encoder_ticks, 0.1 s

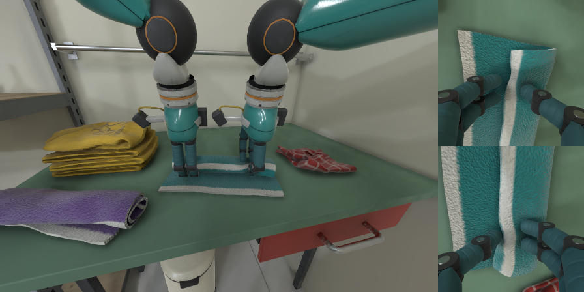R joints 90 44 -83 101 71 -75 78, 496 -71 897, 28 1 -96, 96 4 28, 22, tips 0 -20 146, 12 19 146, -12 19 146. L joints 114 39 -115 101 87 -50 -92, 492 62 899, 28 -1 -96, 96 2 28, 22, tips 0 20 145, 12 -19 146, -12 -19 147. Torso joints 481. Base. Head 0 24. Camera 200 0 1071, 91 0 -41, 0 -100 0
3067,2545,1108,3202,2855,1198,2932,22,0,-20,146,12,19,146,-12,19,146,3350,2488,743,3199,3032,1480,1006,22,0,20,145,12,-19,146,-12,-19,147,481,0,0,2048,2047,2321

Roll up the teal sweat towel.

3071,2549,1111,3209,2860,1192,2934,25,0,-23,146,12,21,146,-12,21,146,3357,2494,747,3206,3038,1474,1003,26,0,23,145,12,-22,146,-12,-21,147,481,0,0,2048,2047,2320
